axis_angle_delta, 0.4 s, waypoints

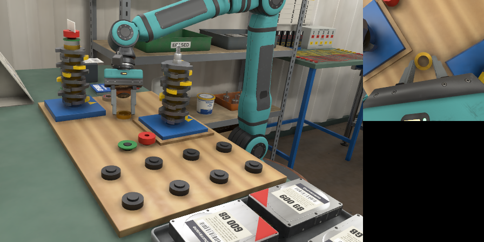R 638 180 893, 7 45 -89, 99 -15 0, 43. Camera 833 1107 1255, -35 -86 -38, -93 35 8

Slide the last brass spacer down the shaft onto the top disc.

position: -2.9 2.3 14.2; rotation: 0.02 0.00 1.00 15.4; gripper: 3.0
